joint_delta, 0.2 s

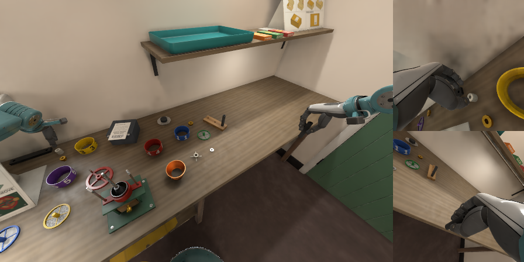R joints 93 79 -82 98 87 -55 4, 530 -424 172, 0 0 -100, 96 28 0, 7, tips 15 34 124, 24 56 126, 7 56 125. L joints 81 65 -82 59 52 -60 49, 550 647 71, -15 14 -98, -71 -71 1, 33, tips 15 -23 125, 24 -70 125, 7 -71 125. Torso joints 266. Base. Head 0 45. Camera 166 0 524, 71 0 -71, 0 -100 0

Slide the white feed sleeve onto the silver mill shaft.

R500500500500500500500493t501509497i498494498m500496498 L494494499489495506504501t500500500i500500500m500501500 B500500500
